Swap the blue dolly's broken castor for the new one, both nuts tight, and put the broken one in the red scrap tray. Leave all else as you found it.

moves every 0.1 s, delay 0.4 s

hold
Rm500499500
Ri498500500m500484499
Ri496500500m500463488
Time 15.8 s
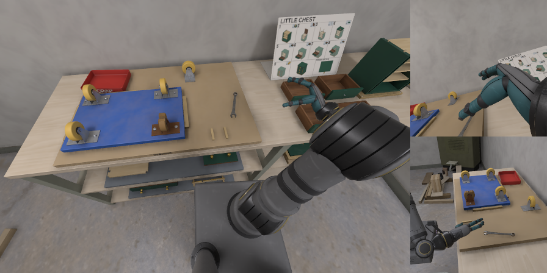C558 R573596353412527539528463588080t513490603i518589604m503590605e554552277

Ri496500500m501453468
Ri497500500m502464463
Rm501484473
hold
Rm500498494
Rm500499496
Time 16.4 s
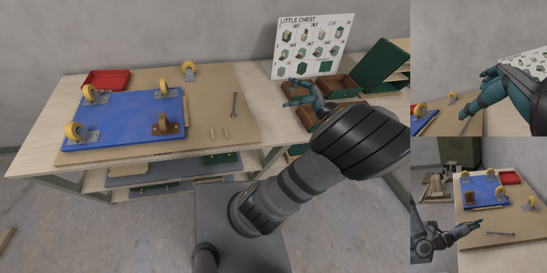C558 R573596353412527539528463588068t513490603i515589604m504553593e554552277

R499501501500499499500
R495503504499495496500
R488508508499488491500
R480513512499479484500e511506513
R474520515499470477500e517510518
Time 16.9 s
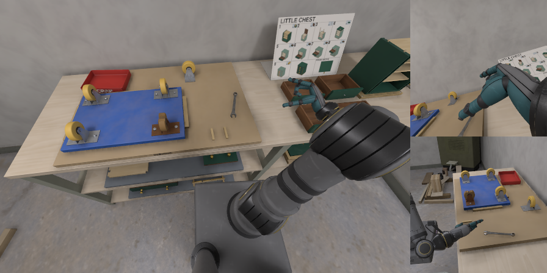C558 R573596353412527539528463588060t513489603i513589604m505536564e554552277

R473524516502463471500e521513521
R476526516505458467500e524517525
R483525516510456465500e525521526
R493522518515456465500e526524526
R505518521519459466500e526526525
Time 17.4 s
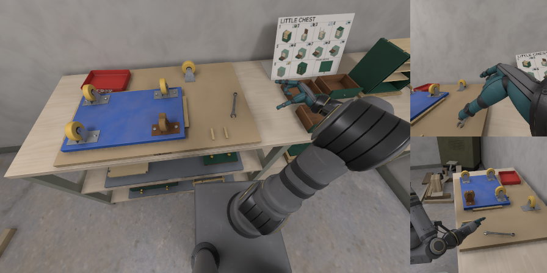C558 R566602356412546515495461592060t513489603i513589604m505536563e558554281

R517513524522464468500e525527522
R526507526523470470500e522527519
R532502526522477474500e519526516
R534498524520484478500e516522512
R531497519516490483500e512517509
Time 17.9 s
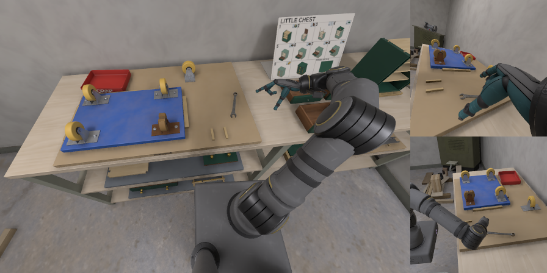C558 R563614363450584481425468558060t513489603i513589604m505536563e569563292

R524497513511494488500e508512505
R514498507507497493500
hold
R502499501
hold
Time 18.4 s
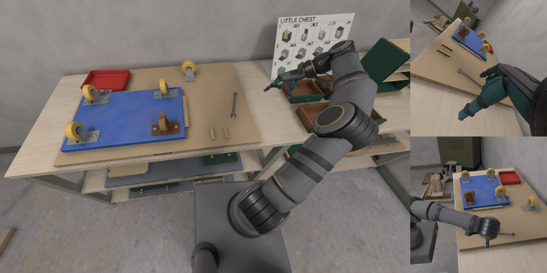C558 R577615373485599499404486526060t513489603i513589604m505536563e577574299

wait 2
B501503501
B506513505
B513527511
B519541516
B522549519
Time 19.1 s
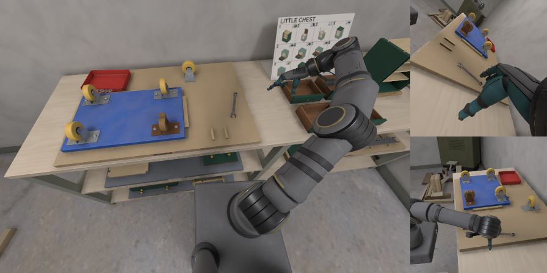C558 R580614375489599503403489523060t513489603i513589604m505536563e578575300

B523551519
B521547518
B517537515
B510523509
hold
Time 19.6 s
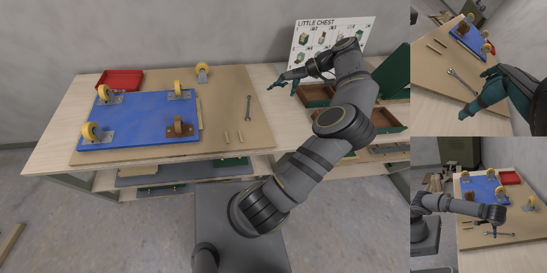C558 R580614375489599503403489523060t513489603i513589604m505536563e578575300

hold
hold
hold
hold
hold
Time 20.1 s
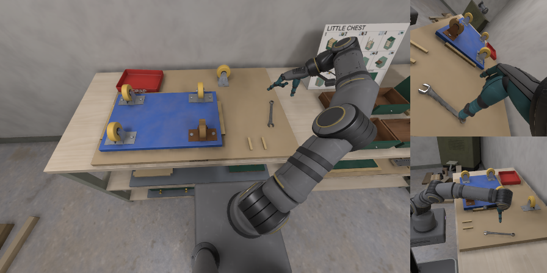C558 R580614374489599503403489523060t513489603i513589604m505536563e579575299

R500508498t500501500i500499500
R500517496t500507501i500493501
R500529493t500510499i500489496
R499537492t500512494i500485489
R499541491t500513488i500487487
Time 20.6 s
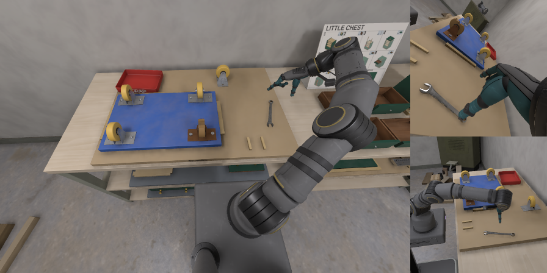C558 R580614375489599503403489523060t513489603i513589604m505536563e578575300

R499541491t500510488i500490491
R500534492t500511491i500490496
R500525494t501510496i501490499
R500514496t501510499i501495500
Rt501504500i501495500
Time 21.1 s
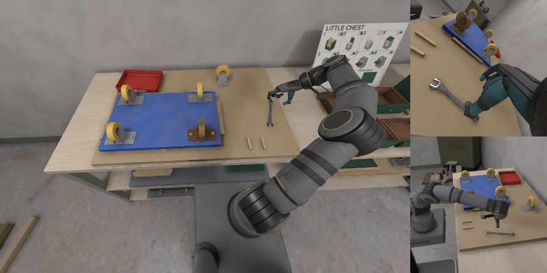C558 R579626372489599503403489523036t513504599i513571595m505536563e580574296

Rt500501500
hold
Rt500502500
Rt501504500
Rt500503499i500496499m500500499
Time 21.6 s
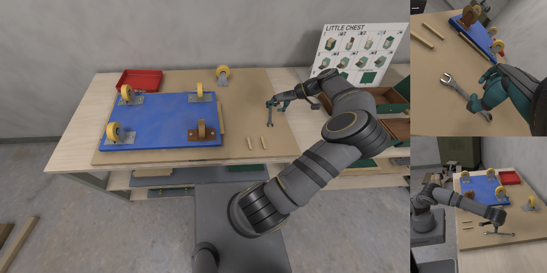C558 R579637369489599503403489523016t514518591i514559592m505536563e581575295

Rt500501500i500499500
Rt500502499i500498499
Rt500501500i500501500
hold
hold
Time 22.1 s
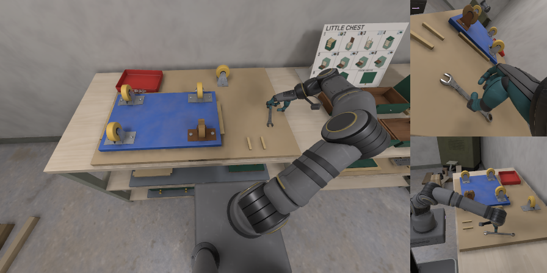C558 R579637369489599503403489523013t514521591i515557591m505536563e581575295

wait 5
R500506501
R500512503
R500520504499501500500
R500523505
R500522503
R500518502
R500512500
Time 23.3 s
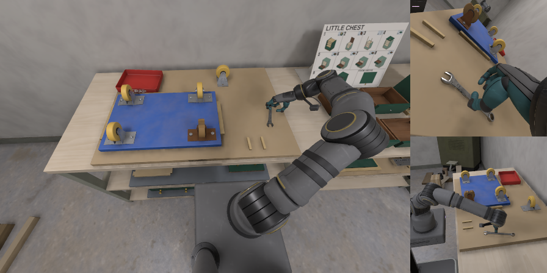C558 R579638370489599503403489523011t514522590i515556591m505536562e582576295

R500508500
hold
hold
hold
hold
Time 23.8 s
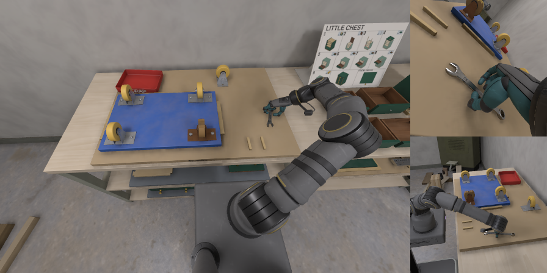C558 R579647371489599502404489524011t514522590i515556591m505536562e583579297

hold
R500500500
R500501500
hold
R500502500
hold
hold
Rt500499501
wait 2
Rt500504501i500496501
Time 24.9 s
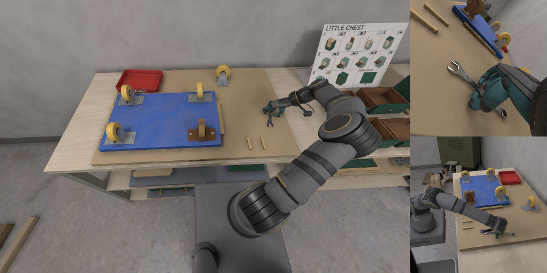C558 R580648371489599502404489524011t514522590i515556591m505536562e583580298

R500500501
R499500501500500501500i500495500
Rt501503500i501494500
R499500500i501494500
Ri501495500
Rt500498500i500499499
Rt500501499i500497498m500501499
Rt500502498i500497497m501500498
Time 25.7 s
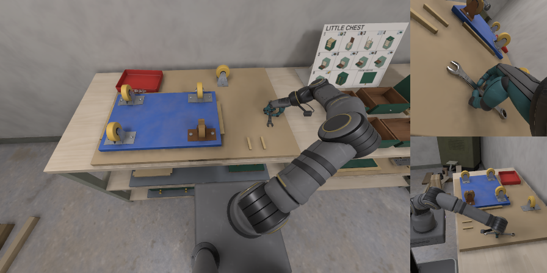C558 R579648371489599502404488524004t515527590i515551592m505536562e583580298

Rt500504498i500496498m501500497
hold
Ri501496499m500500497
R499500501500501500500
Ri501495498m500500497
Rt501504499
hold
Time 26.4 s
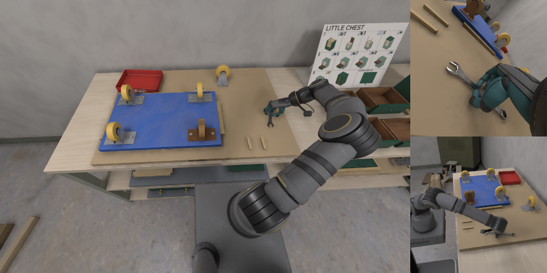C558 R579648371489599502404488524003t515527590i515549592m506536559e584580298

Rm500500498
hold
hold
Rt500504499m500501499
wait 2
R500498500
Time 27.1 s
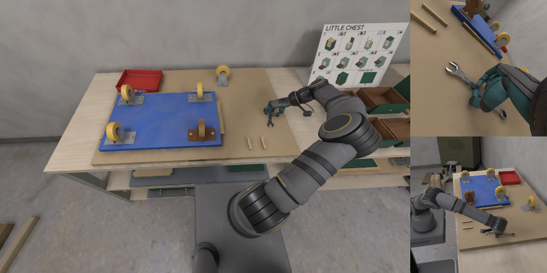C558 R579648371489599502404488525003t515526590i516548592m506536554e583580298

R500495500
R500489500
R500481501
R500473501
R500467500
R500462500
R500460500
R499459500
